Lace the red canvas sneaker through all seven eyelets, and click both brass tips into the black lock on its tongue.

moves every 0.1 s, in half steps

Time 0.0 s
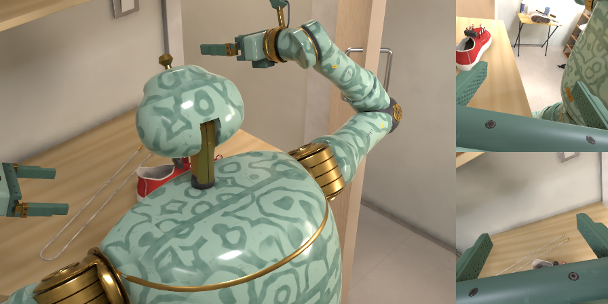C535 R495660567424527559564519574110e581698557 L420702498587535536539498408110e371720416

hold
B502496502
B505485509
R502500503 B511471517
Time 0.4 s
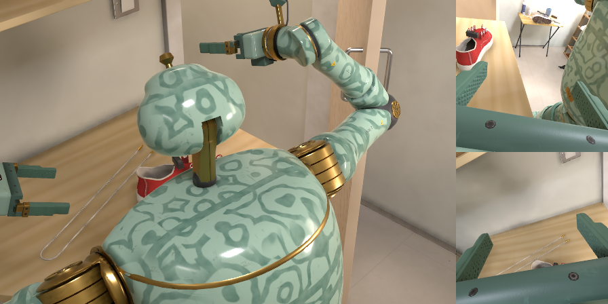C535 R495660569423527558563518575110e581698560 L420702500586534538541498409110e373720417

B516459524
L505500506 B520450529
B522445532
B522445532
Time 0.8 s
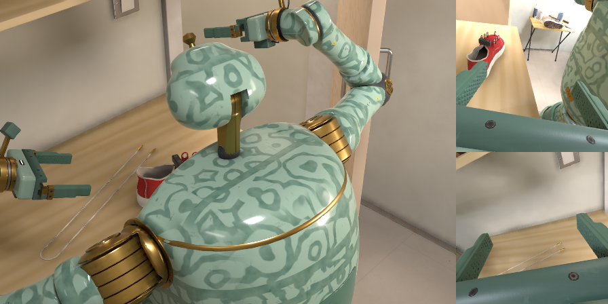C535 R496660587419527552557519580110e582698585 L426702512583535544547498412110e385720426

B520449530
B516457525
B512469518
B506484509
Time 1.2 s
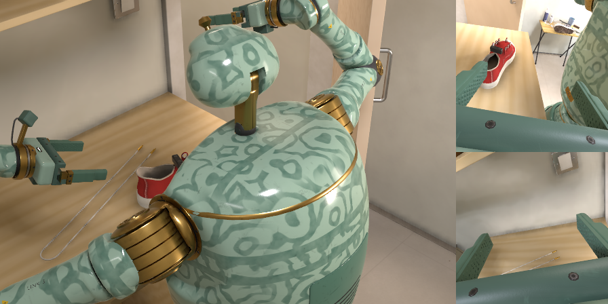C535 R494660604415527545551519584110e580698607 L431702524579535550554498416110e396720434

hold
hold
hold
hold
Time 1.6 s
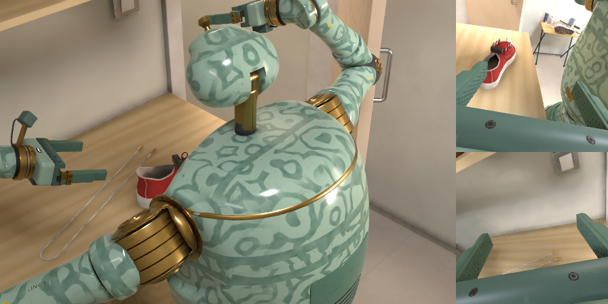C535 R494660604415527545551519584110e580698609 L431702524579535550554498416110e396720435

hold
hold
R477538512483516493460 L506530533496502508486
R456580532464530484460e472470513 L515562568493506515500
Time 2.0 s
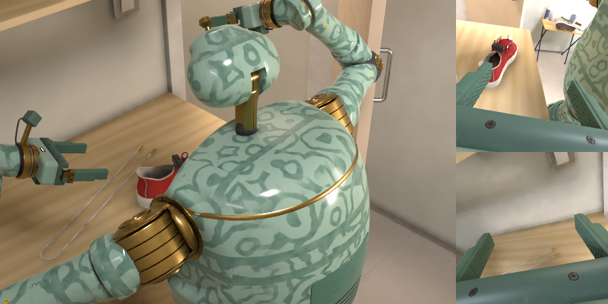C535 R492663604417531547554521581105e580696609 L432705526579537549553498416099e396720437

R444600543456538480460e442478525 L516576587491508519500
R444600538456538480460e420492529 L513576587490506520500
R446598532458538479460e425488522 L514576584490504520500
R447598529458538479479e433480516 L515576583491504519500
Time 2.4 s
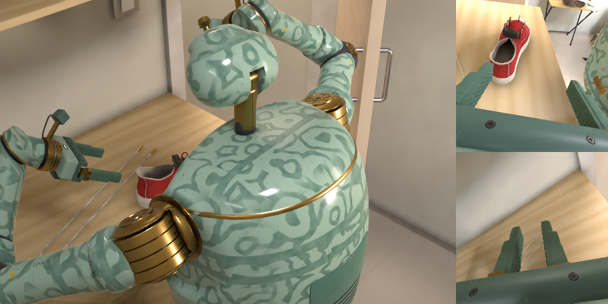C535 R481683613438558553577533555025e567693614 L435721544576550542549499413096e396721454

R448598530459540481500e438478513 L517574584492506520500
R448598530456540480500e435480510 L515576585491506521500
R447596529456538480500e434488508 L515576585491506521500
R446596527456538480500e432488505 L515572578491504519500
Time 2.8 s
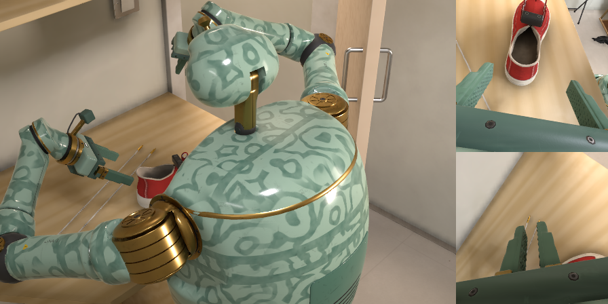C535 R470704619462581545592532520015e553689616 L438736561570562534544500410096e400720472

R446596527457538482500e427494501 L509546550495502514500
R444592525457538482500e423498496 L502516520
R446592522457538482500e415508492
R445590520457538482500e406516486
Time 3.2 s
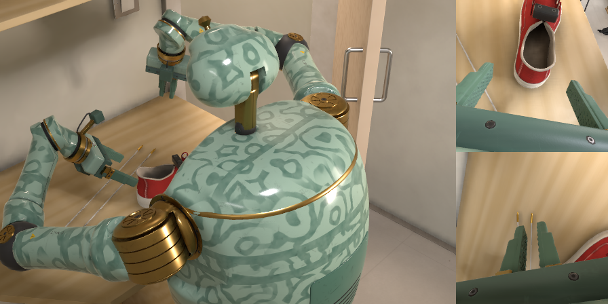C535 R457726625488597522597517481015e537689615 L440743567567567532543500410096e402719479

R443592524457538482500e398526478
R446584522460536482500e396528469
R465554510475522489500
L500498497
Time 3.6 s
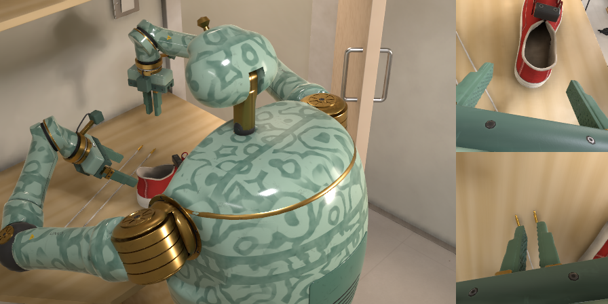C535 R448740629501600500592499460015e518694610 L439743568567567532543500410096e402719479

R500500500500502503500
hold
R500500500
R498504497 L503504500
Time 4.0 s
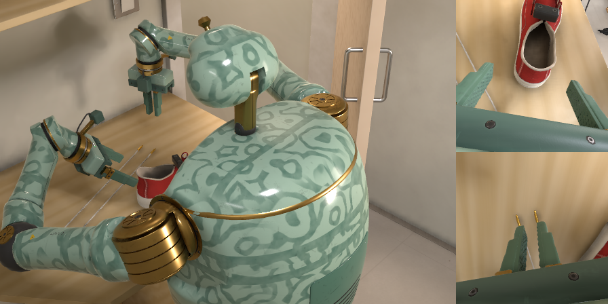C535 R448740629500600500592500460015e518694610 L440743568567567532543500410096e402719479

R494532482 L522520506
R492564469 L544538513500500500494
R490580463502500499500 L549544516
R491574467 L545542517
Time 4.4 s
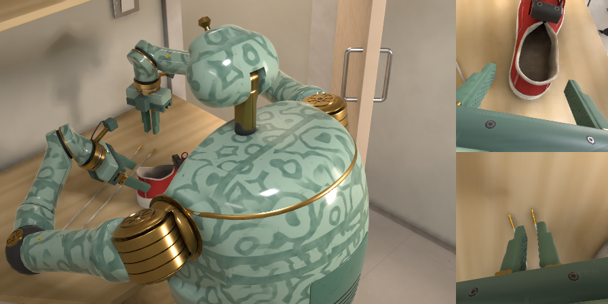C535 R446753623500600500592500460015e518701609 L448750570567567532543500410090e405723481

R492556476 L537534513
R496540488 L530528510
R499520496 L517514507
L507506503
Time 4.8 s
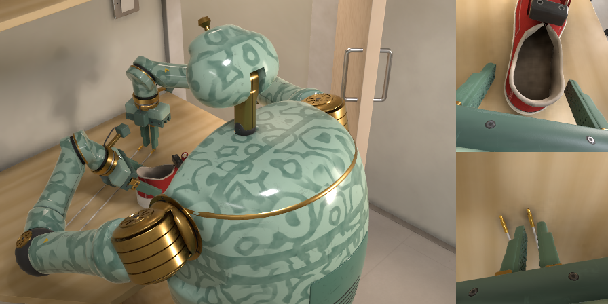C535 R445760621500600500592500460015e517706608 L453755572567567532543500410090e408727483

hold
L502500499500500500460
L502498499500500500460
L502498499500500500460
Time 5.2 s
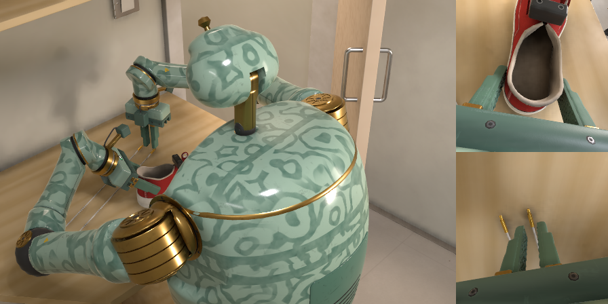C535 R445760621500600500592500460015e517706608 L453755572567567532543500410064e408727483

L500498500500500500490
L500498500500498500490
L495498504500488500490
L490498507500476500500
L487500507500468500500
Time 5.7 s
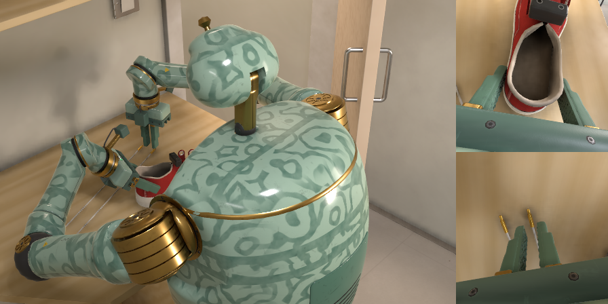C535 R445760621500600500592500460015e517706608 L452755573563567539553500415064e408728481

L487498507502468499500
L487498507502470499500
L487498507500472500500
L492498503500482500500
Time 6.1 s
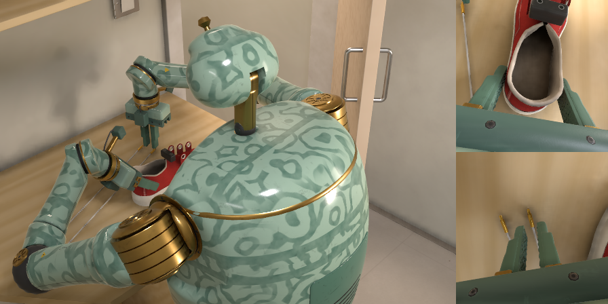C535 R445760621500600500592500460015e517706608 L449755575553567552570500428064e408732477

hold
hold
L500498500
R500504497
R499508496
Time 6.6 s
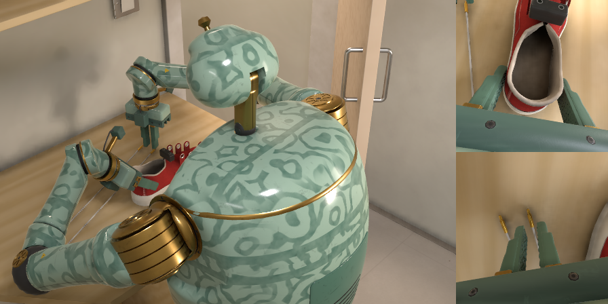C535 R445761620500600500592500460015e517706608 L449755575553567552570500429064e408732476

R499510496
R498510497
R499510496
R499510496
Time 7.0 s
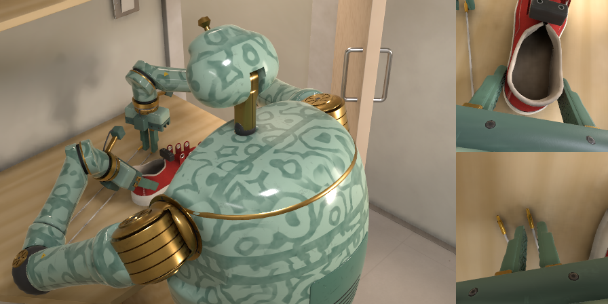C535 R445763620500600500592500460015e517708608 L449755575553567552570500429064e408732476

R499510496
R499510496
R499510496
R499510496
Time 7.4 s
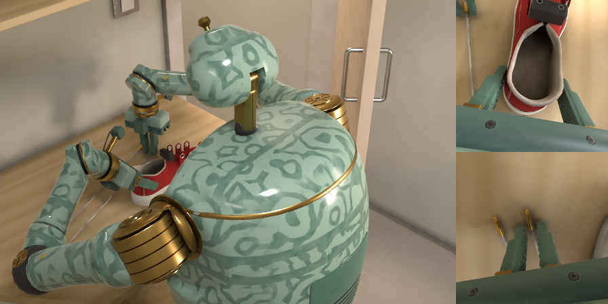C535 R444766619500600500592500460015e516709607 L449755575553567552570500429064e408732476

R499510496
R498510494
R498510494
R502498499
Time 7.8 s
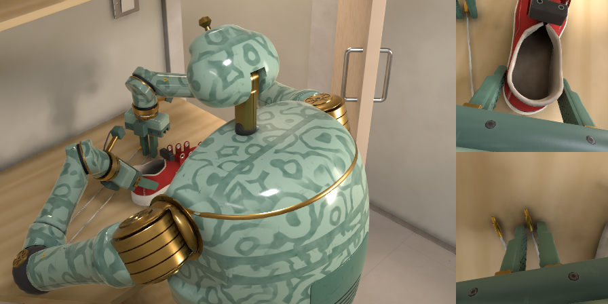C535 R444767619500600501592501460015e516710607 L449755575553567552570500429064e408732476

hold
hold
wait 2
R500500500
hold
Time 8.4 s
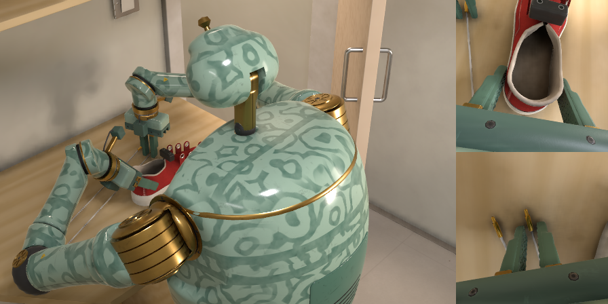C535 R444767619500600500592500460015e516710607 L449755575553567552570500429064e408732476

R499498498
R498498497
hold
R500498497500500500485
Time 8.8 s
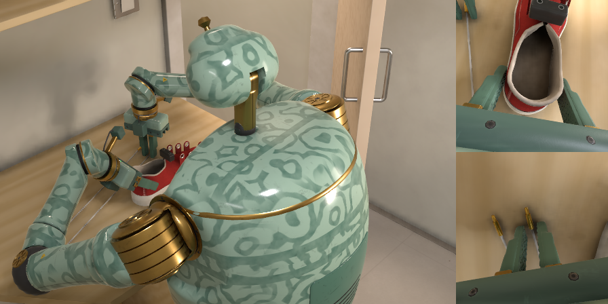C535 R444767618500600500592500460015e516710607 L449755575553567552570500429064e408732476

R502498499
hold
hold
R500494500500498500500
R500472500501494502500
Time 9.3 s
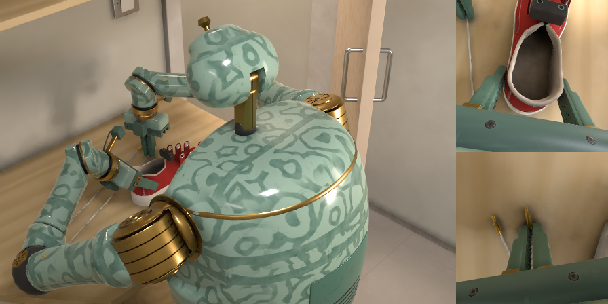C535 R444766618500600500592500460005e516710607 L449755575553567552570500429064e408732476

R503452500505486504500
R504450502512468506500
R505462504519450509500
R504472502524440510500
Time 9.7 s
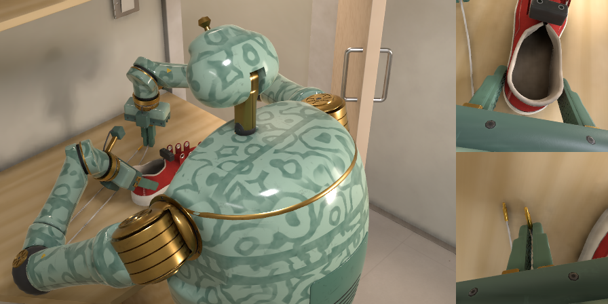C535 R444757619495600508598507481005e520705610 L449755575553567552570500429064e408732476

R504476502525434511500
R502476503525432511500
R502476503525432511500
R503476500525432511500
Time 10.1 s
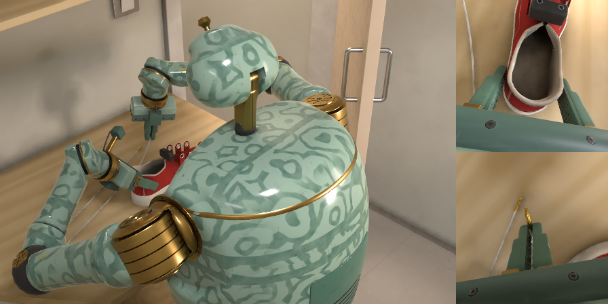C535 R445752619480596520594513532005e529702613 L449755575553567552570500429064e408732476

R503476500524434512500
R503476500524434512500
R503476498525432511500
R502476496525432511500
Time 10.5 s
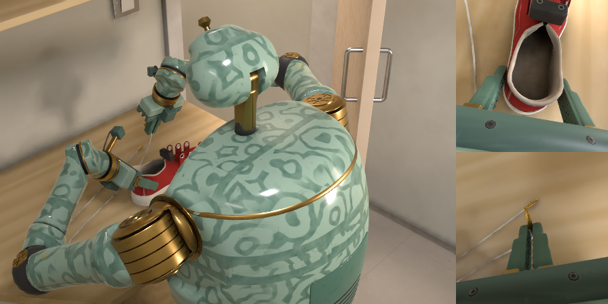C535 R445748619461589523566510574005e539702615 L449755575553567552570500429064e408732476

R502476496524432512500
R502476496524432512500
R504478495525432511500
R505482494525430507500
